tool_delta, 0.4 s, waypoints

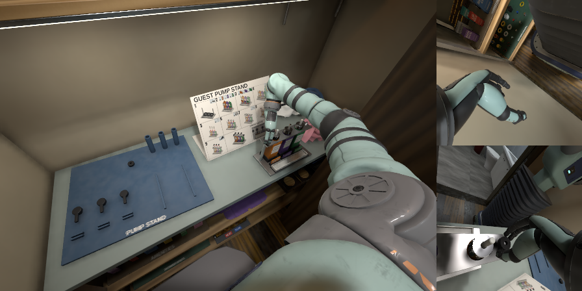R 209 503 504, -1 100 0, -27 0 -96, 31, tips 13 18 105, 20 61 106, 6 61 106. L -288 872 -236, 5 85 -53, 41 -50 -76, 39, tips 13 -4 104, 12 -75 105, 6 -36 62. Base. Head -31 46. Camera 1483, 1 74 67, 100 -2 0

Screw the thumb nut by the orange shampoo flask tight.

R500500499500500500488t500506500i500494500m500494500 L500500500500500500501i500500500m500500500 B500500500
